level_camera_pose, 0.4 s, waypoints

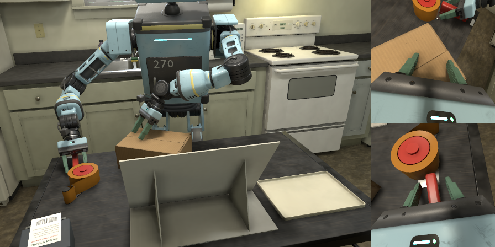R -450 592 971, 26 70 -67, -93 -1 -37, 60. L -213 492 1078, -55 78 -30, -49 0 87, 70. Base. Camera 1362, -1 39 92, 100 3 0
R387648493526570433407499463060 L447623520445578470451500587070 B500500500

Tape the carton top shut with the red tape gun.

R387648493526569433407499463014 L447625519446579470451500587070
